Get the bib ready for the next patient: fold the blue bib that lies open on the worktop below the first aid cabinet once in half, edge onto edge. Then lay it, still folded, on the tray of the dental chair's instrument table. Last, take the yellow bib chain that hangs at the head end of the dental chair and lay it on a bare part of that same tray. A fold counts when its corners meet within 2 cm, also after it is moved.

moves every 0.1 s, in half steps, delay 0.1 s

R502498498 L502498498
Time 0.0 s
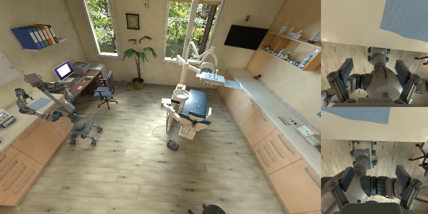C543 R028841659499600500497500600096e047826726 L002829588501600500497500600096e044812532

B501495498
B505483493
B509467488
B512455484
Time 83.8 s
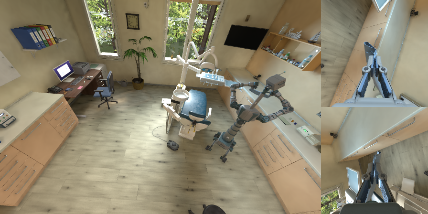C543 R978772640549570551476568430003e992774556 L930772686548571552569433528002e845773693

hold
hold
hold
hold
B502500502
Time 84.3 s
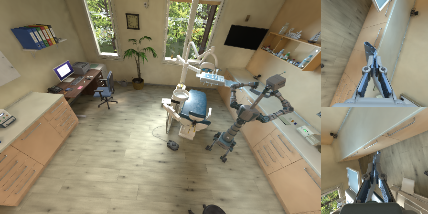C543 R979772640549570551476568430003e991774556 L930772686548571552569433528002e845773693

B508499507
B517498513
B525497519
B533497526
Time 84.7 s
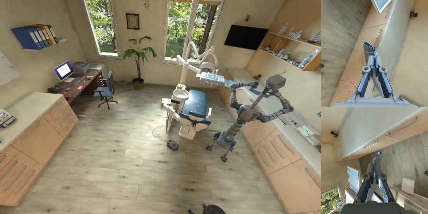C543 R980772646548570553478568430003e997774565 L930772690547570553568433529002e846773697

B541497532
B548496537
B553496542
B558496546
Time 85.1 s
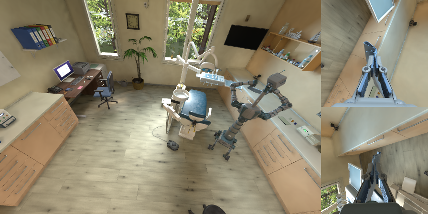C543 R986772669542570557485568428003e999774593 L932772709541571558565433536002e847773707

B563496549
B567496552
B569496554
B570496555
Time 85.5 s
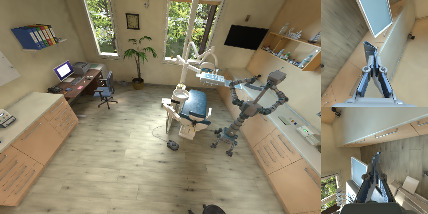C543 R991772705533570563496568426003e999774634 L931772736532571563559433546002e847773722

B571495556
B571495556
B569496554
B565496551
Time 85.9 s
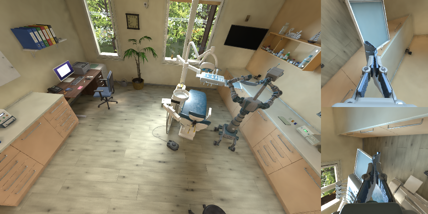C543 R989772746522570568509567427003e999774681 L925772766521571567550433555002e844773737

B562496549
B557496546
B552496541
B546497536
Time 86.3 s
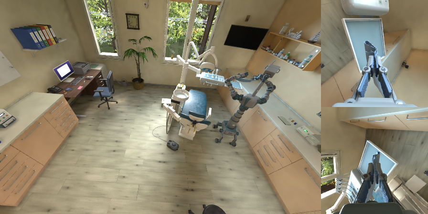C543 R980772783511571570520567429003e999774721 L914773793510571570541433562002e840773749

B539497531
B531497525
B523497518
B515498512
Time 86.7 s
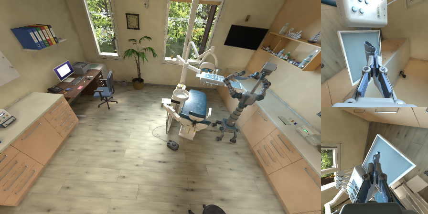C543 R974772801506571571526567431003e999774743 L908773805504571570536433565002e837773756

B507499506
hold
hold
hold
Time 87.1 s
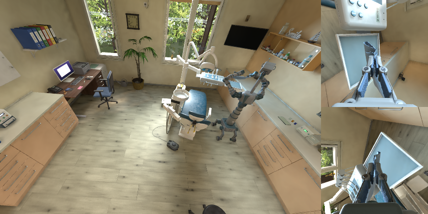C543 R973772802505570571527568431003e999774746 L907772806504571571535433565002e837773757

hold
hold
hold
hold
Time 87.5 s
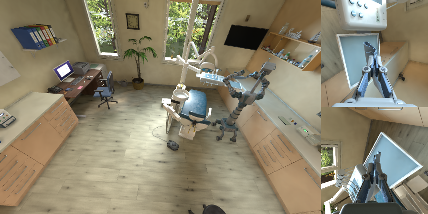C543 R973772802505570571527567431003e999774746 L907772806504571570535433566002e837773757

hold
hold
R500510504496506502500e498496498 L501512512494500499500e500500500
R499526510491514507500e496490496 L505528528488500497500e502502502
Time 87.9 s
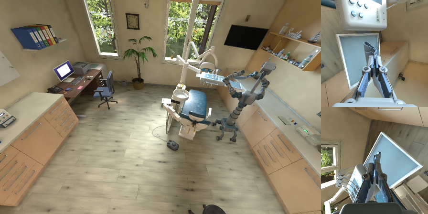C543 R973773803506571570525567430003e999773746 L907774807504572569535434567002e837773757

R499536514487520509500e492488499 L506538542486500497500e507512511
R500542516483522510500e488492503 L507544548484502498500
R500544516483524512500e487502511 L507548550482502496500
R500546516483524512500e484510520 L507548550480500496500
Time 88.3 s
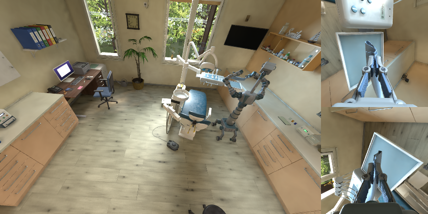C543 R973781806510578561511560421003e999772746 L908782816506579561534441573002e839776760

R498546516483524512500e484508518 L507548550480500496500
R500544516483524512500e483500512 L507548550482500496500
R500544516483524512500e485506513 L507548548482500496500
R497542514483522512500 L509546547482500498500
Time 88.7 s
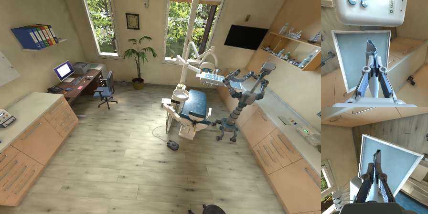C543 R973792810513587548490550414003e999773749 L909793827509588548532452582002e845782766

R499542514485522512500 L508544545482500498500
R499538514485520510500 L508542541484502498500
R499530512489516509500 L505532534488502497500
R499522506493512507500 L502522524492500497500
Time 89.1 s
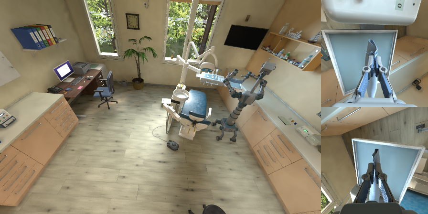C543 R973801814512593535473537411003e999776753 L911803838511593535532464587002e852786770

R500510500496508502500 L501510510
hold
R500496496500500500500
L500496496500500500500
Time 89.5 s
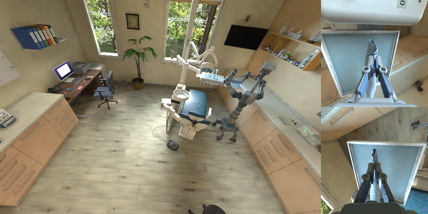C543 R972803815512594532468534412003e999777754 L911806840512594532532465588002e853787771

hold
hold
hold
hold
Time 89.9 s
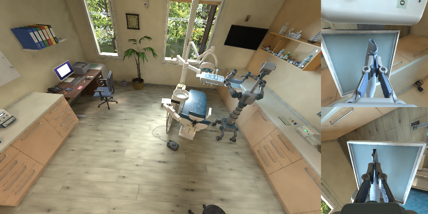C543 R973803815512594532468534412003e999777754 L911806840512594532532466588002e853787771

hold
R498510500 L496516496
R496522502 L492536499
R494532505 L490548501498500500500
R494534501 L488552499
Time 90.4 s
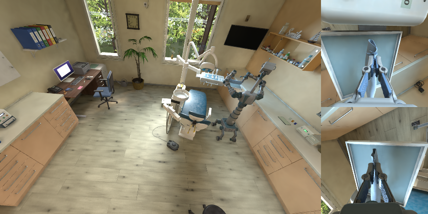C543 R972808816512594532468534412003e999779755 L910813840512594532532466589002e850791772

R493544487496500502500 L489552487496500502500
R489548471492500505500 L487548473492500503500
R488546461487500507500 L489538465482500506500
R486540459481500508500 L486532463477500508500
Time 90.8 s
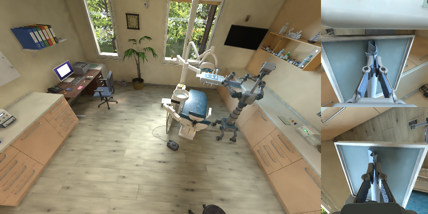C543 R970818812509596527467528410003e999784756 L908824836509596526532473591002e846796772

R486536461477500508500 L489526465475500510500
R489532465479500508500 L489524467477500508500
R491528469480500506500 L491518471479500508500
R491524473484500506500 L492516477481500508500
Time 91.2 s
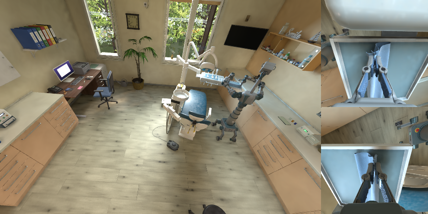C543 R967827804504599510466511406003e999789757 L905830829503600507534493594002e847797772

R495522486488500505500 L497516490486500505500
R502522502492500503500 L502520502490500503500
R505520510494500503500e497512506 L505518510494500503500
R505516510e496506504 L505516510496500502500
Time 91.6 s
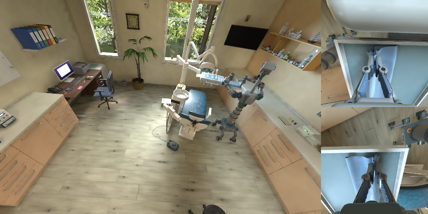C543 R967832804502600505466505406003e999792758 L905834830500600500534500594002e851799774

R502506504
R502498498500500500500 L500500498
hold
R500498498
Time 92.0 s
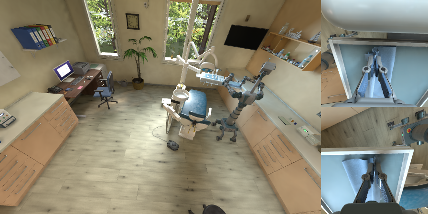C543 R968833805501600504466504406003e999792758 L906835830500600500534500594002e852799775

hold
hold
R498498498
hold
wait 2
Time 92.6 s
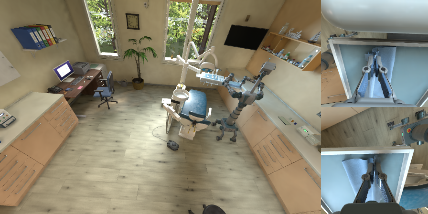C543 R967833805501600504466504406003e999792758 L906835830500600500534500594002e852799775

hold
R500500496 L500500498
R500502498 L500502498
R500502498 L500502498
L500502498
R500502498
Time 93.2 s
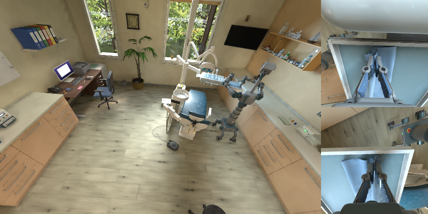C543 R967833805501600504466505406003e999792758 L906836830500600500534500594002e852799775

L498502498
hold
hold
L500500498
hold
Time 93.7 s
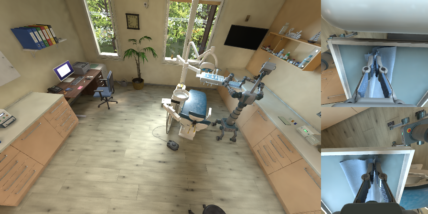C543 R967834805501600504466504406003e999792759 L906836830500600500534500594002e852800775

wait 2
R500500498
L498502498
R500502498
hold
R498502500 L500504498
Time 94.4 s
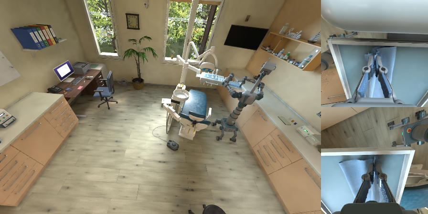C543 R967834805501600504466505406003e999792759 L906836830500600500534500594002e852800775

R498502500
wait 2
R500502498500500500534 L498504498500500500540
L498502498500500500540
R498502498 L500498498500500500540
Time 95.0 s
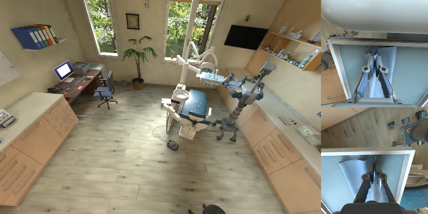C543 R968834805501600504466505406007e999792759 L906837830500600500534500594014e852800775

L500498498500500500534
hold
L500496498
hold
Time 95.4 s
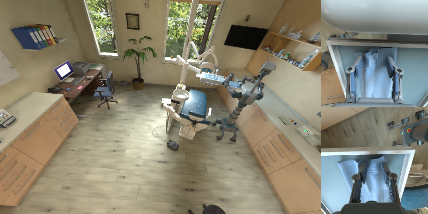C543 R967834805501600504466504406036e999792759 L906837831500600500534501594055e852800775

hold
hold
R500502498502500498500 L500500498502500498500
R500502498506500497500 L500502500508500497500
R500502498508500497500 L500506502508500497500
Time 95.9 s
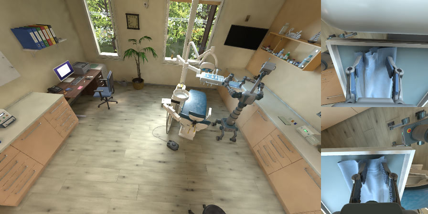C543 R967834805502600506466506406037e999792759 L906837831501600502534498594055e850800774

L502506500
L502508500502500500500
R500504500
R500504500 L500506500
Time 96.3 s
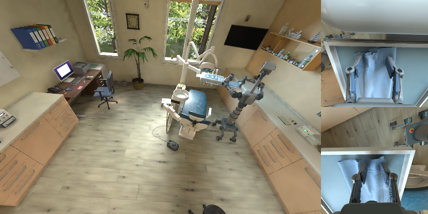C543 R967834805503600508466508406036e999792758 L906837831501600504534496594056e850801774

hold
hold
R500504498 L500506498
R497504494 L497506492
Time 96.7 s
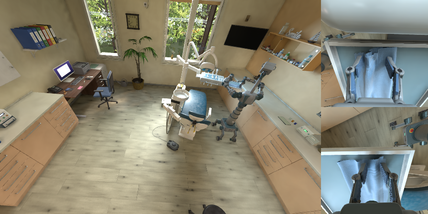C543 R967834805503600508466508406036e999792758 L906837830501600504534496594055e850801774

R495504488 L495504486
R494502484 L494504482
R492502481 L492504479
R492502477 L492502477
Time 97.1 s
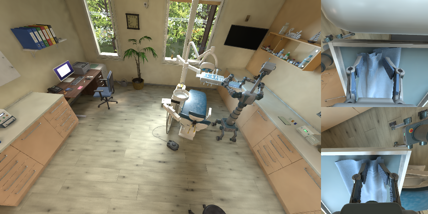C543 R966835802503600508466508406035e999792758 L905838827501600504534496594054e846801773

R492502479 L492502479
R492502483 L494504480
R495504486 L494504484
R497504490 L495504490
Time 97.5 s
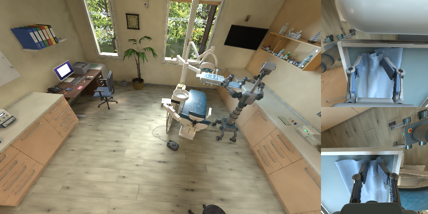C543 R965835799503600508466509406035e999792758 L903838824501600505534495594053e843802772

L497504494
hold
hold
R500504498498500500500 L500504498
R500504502496500500500 L502504504496502500500
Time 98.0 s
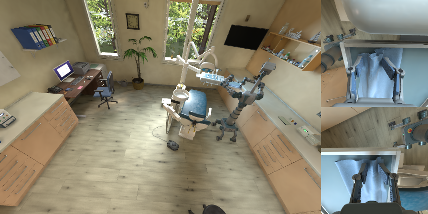C543 R965835798503600508466508406035e999792758 L903838824502600504534495594053e842802772

R503504506494500501500 L505506510492502503500
R503504510494500503500 L505506514492500503500
R503504510494500503500 L505506514492500503500
R503506508 L505506510
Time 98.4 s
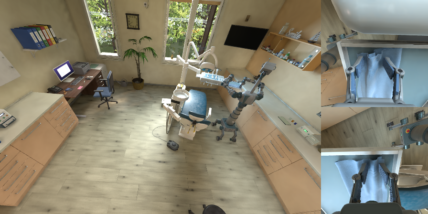C543 R965835800502600504466504406035e999792758 L904838826500600499534501594054e847801773

R502506504498500500500 L502508504
hold
hold
R500506500500500500507 L500508502500500500515
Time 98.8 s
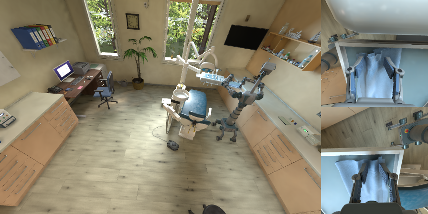C543 R966835800501600503466504406035e999793758 L904838826500600499534501594054e848801774

R502506502 L502510504
R502506502502500500500 L503510506500498502500
hold
hold
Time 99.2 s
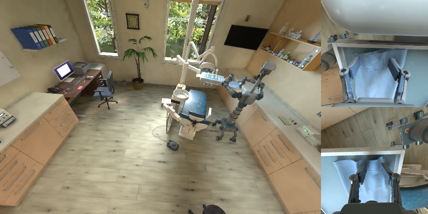C543 R966835801501600504466504406043e999793758 L904838827499600499534501594071e849801774

hold
R500506500 L502506500
hold
hold
R502500500 L500502500
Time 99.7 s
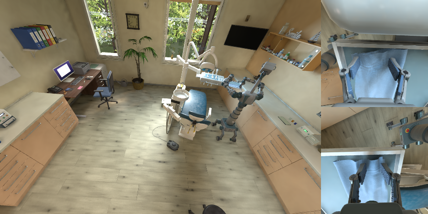C543 R966835801501600504466505406043e999793758 L904838827499600499534501594071e849801774

R502494500 L500496500
R500484500 L502484498
R500470498 L502470496e508478497
R500452496 L499452494e509460493
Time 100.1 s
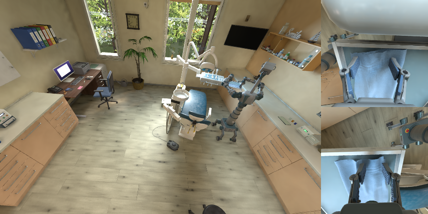C543 R966833801501600504466504406044e999791758 L905837828499600499534501594072e849799774

R500440496 L499438494e516460494
R500432498 L500432496e519450490
R500436498 L500436498e523454492
R500458498 L500458498
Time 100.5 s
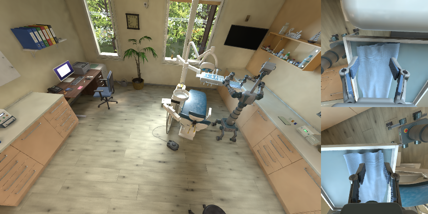C543 R966820801501600504466504406045e999785757 L904824827499600499534501594072e852788771

L500484496
hold
hold
R505478493504492502500 L496476484504500498486e487480485
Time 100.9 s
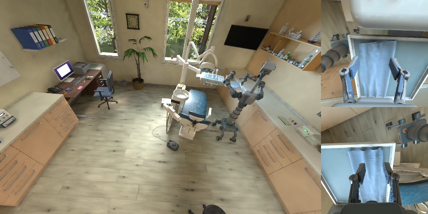C543 R966817801501600504466504406045e999784757 L904821827499600499534501594072e852788771

R511456487509484505500 L491452467509502493500e470466477
R514438481511478509500 L485434453511502491500e457468470
R518432480513474511500 L483428447511502489500
R519428484515472511500 L483422449511502487500
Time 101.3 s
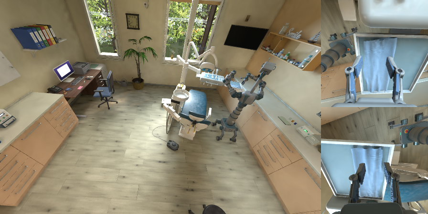C543 R969806798494599512481510402045e999782752 L902809819506600507535492593058e843780765

R519430484513472509500 L483424449511502489500
R521428484513472509500e521474468 L483424449511500489500
R520428482513472511500e523470464 L483422447511500489500
R520428480513474511500 L483420445511502489500
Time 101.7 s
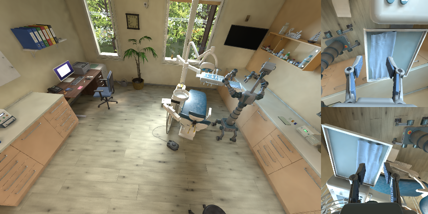C543 R973791795484597519501520402045e999777745 L898792809514598516534480592058e834775757

R518430482513474511500 L483422447511502489500
R517434484513474509500 L483430453509502489500
R515440487511478509500 L486438459509502491500
R513452489509482507500 L489450465507502491500
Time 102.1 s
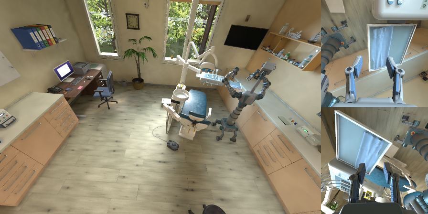C543 R977778792474594524516529405045e999775742 L895779800521595523533471590058e829772750

R509464491507486505500 L491462473505500493500
R503480494 L497478486
R502492498502498500500 L499492494
L500498498
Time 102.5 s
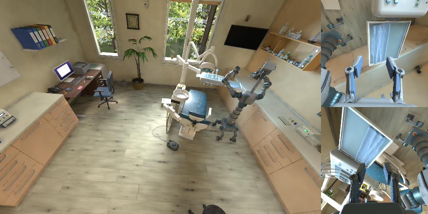C543 R978772790469592525522533408045e999775741 L894772795525593526532467589058e828771748

R500498498
hold
B497500499
B492500498
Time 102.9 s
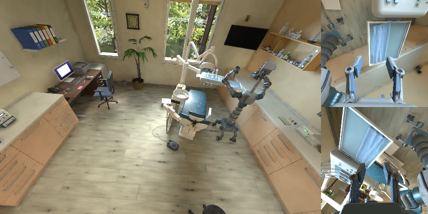C543 R979772791469592525523533408045e999775740 L894772795525593526532467589058e828771748

B487501496
B482501495
B476501493
B471501492
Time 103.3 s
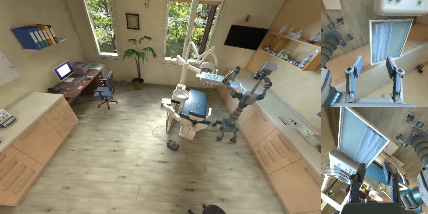C543 R979772784469592526521533408045e999775731 L895772790525593525534467588058e828771742

B466501491
B461501489
B456502487
B452502486
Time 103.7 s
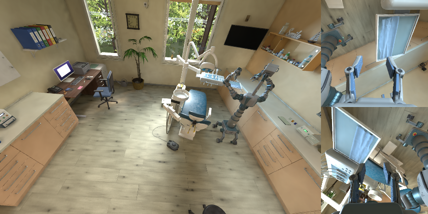C543 R981772767470592526519533407045e999775711 L897772775526593525536467587058e828771729

B448502486
B444503485
B441503483
B438503482
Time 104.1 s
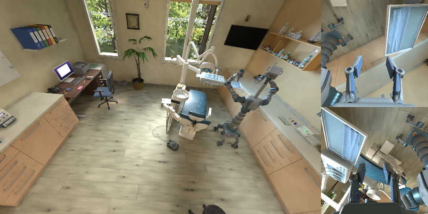C543 R982772742471592528514533407045e999775682 L898772754527593524540467585058e828771710

B435503482
B432504481
B430504480
B428504480
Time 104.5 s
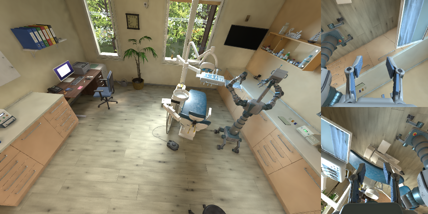C543 R982772710473592530509533406045e999775647 L899772727528593522545467583058e826771687

B427503480
B426503479
B426504479
R498498498 B426504479
